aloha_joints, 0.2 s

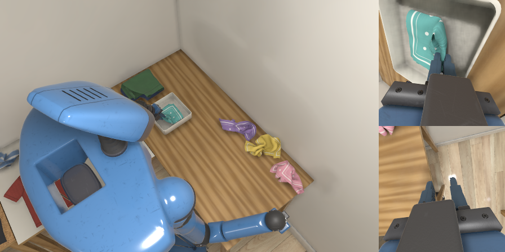R joints 34 6 118 13 -106 -26, 460 -411 960, 37 2 -93, -3 -100 -3, 34. L joints 48 -9 109 22 -79 -138, 392 438 836, 49 0 -87, -87 0 -49, 9. Torso joints 713. Base. Camera -26 -515 2378, 28 44 -85, 80 -60 -5
[0.833, -0.156, 1.897, 0.379, -1.387, -2.403, 0.09, 0.593, 0.101, 2.064, 0.234, -1.845, -0.457, 0.36, 0.713, 0.000, 0.000, 0.000]

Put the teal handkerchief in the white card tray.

[0.822, -0.150, 1.891, 0.354, -1.398, -2.390, 0.06, 0.593, 0.100, 2.064, 0.234, -1.845, -0.457, 0.36, 0.713, 0.000, 0.000, 0.000]
